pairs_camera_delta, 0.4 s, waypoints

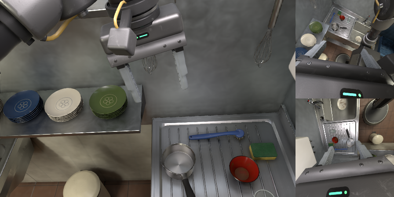R 19 -19 394, 27 73 62, -96 27 10, 70. L -470 -12 362, 76 38 53, 14 69 -70, 110. Camera 1873, -11 -64 -76

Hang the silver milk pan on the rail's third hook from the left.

R: position x=+87 y=+3 z=+122 rotation rx=-6.0 ry=-3.4 rz=-16.9 grip=-20 | L: position x=+0 y=+1 z=-1
